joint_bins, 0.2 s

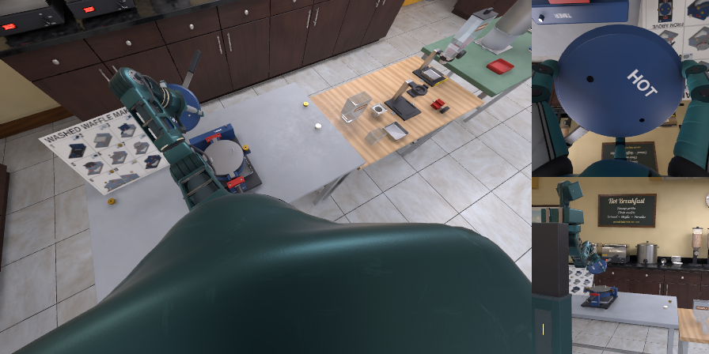R joints -21 52 73 -38 -110 -54, 699 155 289, 63 13 -77, 23 91 34, 148, tips 0 -94 146, 81 47 147, -81 47 147. Torso joints 722. Base. Camera 90 -18 795, 41 -13 -90, -30 -95 0

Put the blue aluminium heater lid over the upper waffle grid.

128 124 137 102 134 85 255 128 129 128 128 128 128 128 128 128 128 128 128 128
